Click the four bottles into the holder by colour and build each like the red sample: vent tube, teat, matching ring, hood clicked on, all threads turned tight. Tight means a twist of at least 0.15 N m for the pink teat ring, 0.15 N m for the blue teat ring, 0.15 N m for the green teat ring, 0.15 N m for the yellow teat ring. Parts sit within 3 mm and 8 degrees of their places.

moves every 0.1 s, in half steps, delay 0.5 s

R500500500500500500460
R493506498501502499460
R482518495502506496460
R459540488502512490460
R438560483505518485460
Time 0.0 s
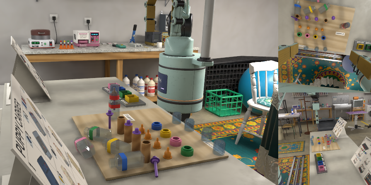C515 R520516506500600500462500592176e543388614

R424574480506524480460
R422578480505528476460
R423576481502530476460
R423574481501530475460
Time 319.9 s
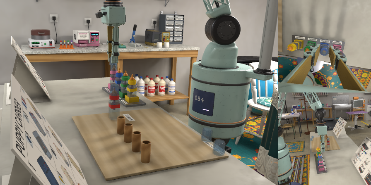C515 R470553617501600500458501591034e532369619

R512502507
R525506512
R531510514
R531514514502500500500
R523516512
R516520505
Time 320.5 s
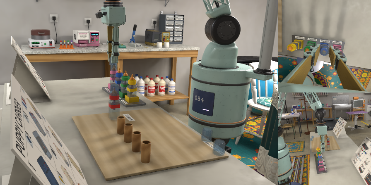C515 R470554617501600500458500591034e532369619

R506524502
R502526500
R500522500
R500520500
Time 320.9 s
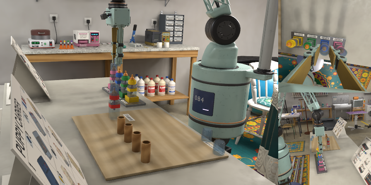C515 R477556620500600500458500591034e534368621

R500514500
R500510500
R500508500
R500508500
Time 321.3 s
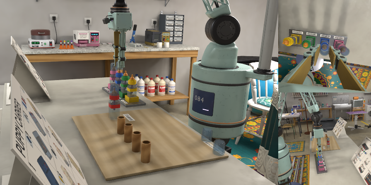C515 R478561621501600500458500591034e529371621

R500510500
R500510500
R500514500
R500518500
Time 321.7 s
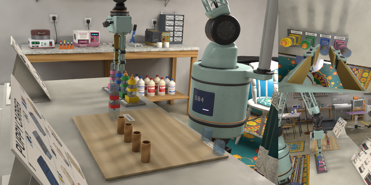C515 R478564620500600500458500591034e526372621

hold
hold
R500508500
R500502500500500500514
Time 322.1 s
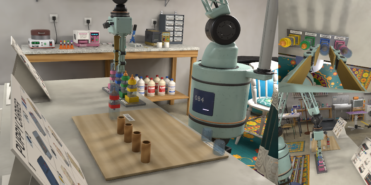C515 R478565620500600500458500591034e525372621

hold
R500500500
hold
hold
hold
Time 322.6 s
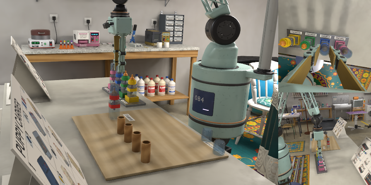C515 R478565620500600500458500591034e525372621

R500498500
R500484500
R500468498500500500503
R507452484
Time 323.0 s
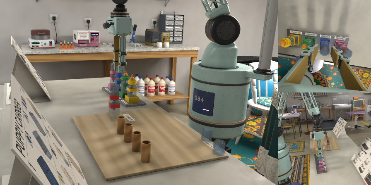C515 R478565620500600500458500591049e525372621

R518448467
R533462438
R544480415
R549496403
R553500402
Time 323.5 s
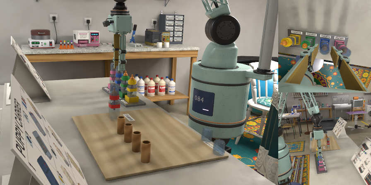C515 R478560620500600500458500591050e532369620

R552506402
R552508400496502498500
R551512402
R553514402
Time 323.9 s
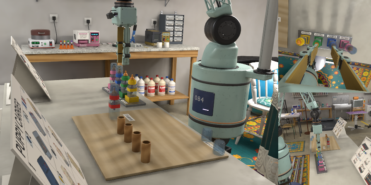C515 R485553606499600501458498591052e542365611

R553516402
R554516400
R551516402
R551516404
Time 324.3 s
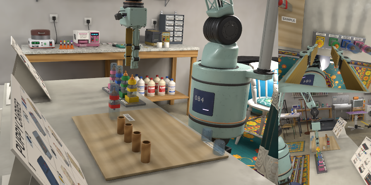C515 R496554585499600503459497591052e547364599

R553518402494502496500
R553520402
R551520402
R551518402
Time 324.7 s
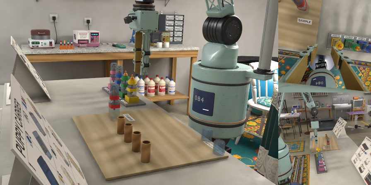C515 R507557564499600503459497591052e550366586

R553520402
R551520402
R551520402494502498500
R551520402
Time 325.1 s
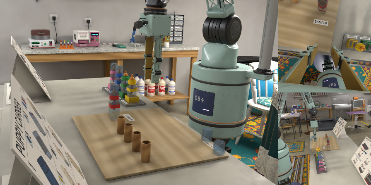C515 R518561543499600503460497592052e553369572

R553522402
R551522402
R551522404
R551520404
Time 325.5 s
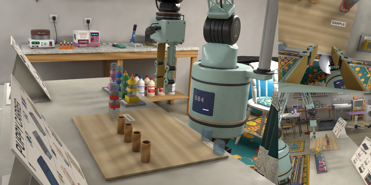C515 R530565520498600503461497592052e558373557

R551520406
R547518411
R535514432
R523508456
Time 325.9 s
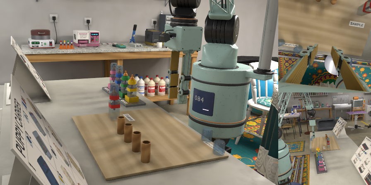C515 R540569501498600503461497592052e564378543

R512504477
R505504486496502498500
hold
hold
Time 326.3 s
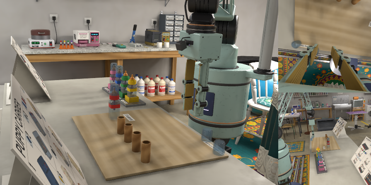C515 R550573481499600503461497592052e570384532

R500500500
hold
hold
hold
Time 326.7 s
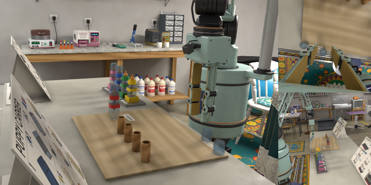C515 R552573478499600501462499592052e570385530

R510508505
R521518510
R533530515
R537542515
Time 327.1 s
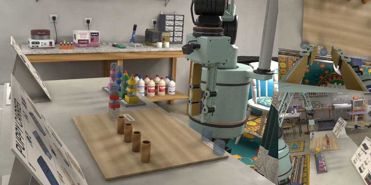C515 R552573477500600501462499592052e570385530

R527552512
R512556505
R502546502
R502532500
R500516500
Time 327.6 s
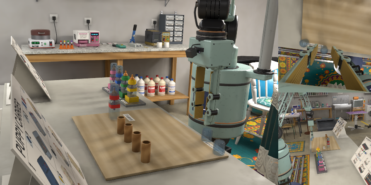C515 R558579480500600501462499592052e573387526

R500508500
hold
hold
hold
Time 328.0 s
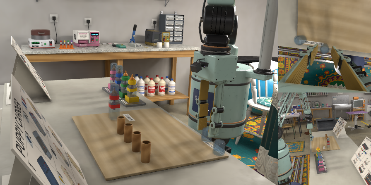C515 R560589481500600501462499592052e571393518

R500500500500500500460
R500500500500500500460
R500500500500500500460
R500500500500500500460
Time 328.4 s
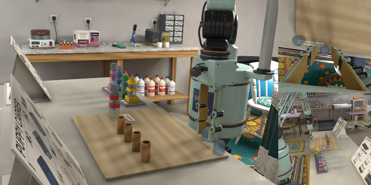C515 R560590481500600501462499592052e571394518

hold
hold
hold
hold
R498484504
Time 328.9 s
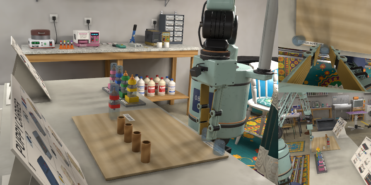C515 R560590481500600501462499592035e571394518

R491468511
R475450534
R458446557500498500500
R448446578
R444452584
R441456586
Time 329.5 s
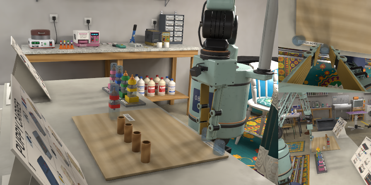C515 R559587482500600501462499592034e571392521

R441460586
R441464588
R439466590504498502500
R439466590
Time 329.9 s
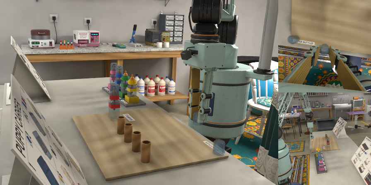C515 R550577494500600499461501592034e565381538

R439470588
R439472590
R437474590506500502500
R439474592506498502500
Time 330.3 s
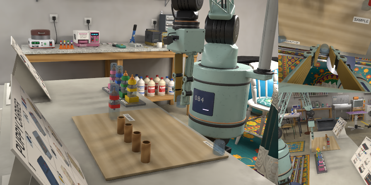C515 R538568513501600498461502592034e559373555

R439476592
R437478594
R437480594
R437482594
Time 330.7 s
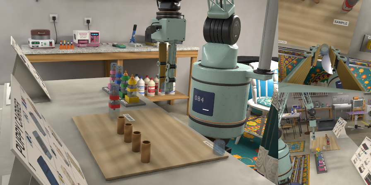C515 R525561532501600498460503592034e555368571

R437482592508498503500
R435484593
R435488591
R437492592506500502500
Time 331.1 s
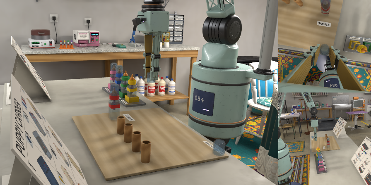C515 R511556551501600498459503591034e551365586

R437494594
R437500594
R442506584
R455510565
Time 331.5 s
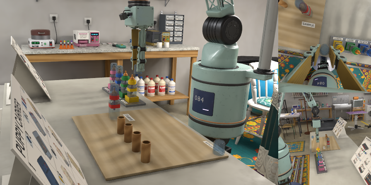C515 R498552571502600498458502591034e548364598

R471510542
R484508523
R491506509504498502500
R496504504
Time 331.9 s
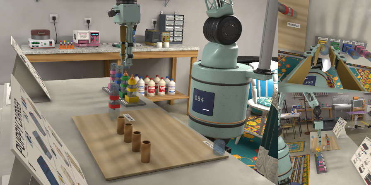C515 R483552592502600498458503591034e541366608

hold
R500500500
hold
hold
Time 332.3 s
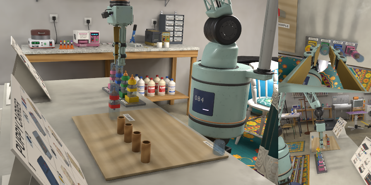C515 R479553599501600500458501591034e537367609

hold
hold
R512504505
R523506512
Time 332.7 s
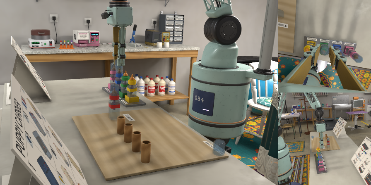C515 R479553599500600500457500590034e537367609

R531510514
R531512514
R523518510
R516520507
R506524502
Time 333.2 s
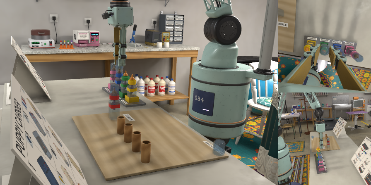C515 R481554600500600500457500590034e538367610

R500524500
R500522500
R500520500
R500514500
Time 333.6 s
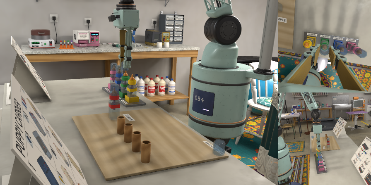C515 R487558602500600500457500590034e537367611

R500510500
R502508500
R500510500
R500516500
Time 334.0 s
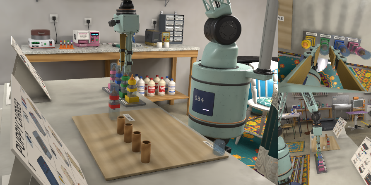C515 R487563602501600500457500590034e532369610

R500520500
R498522500
R500516500
R500516500
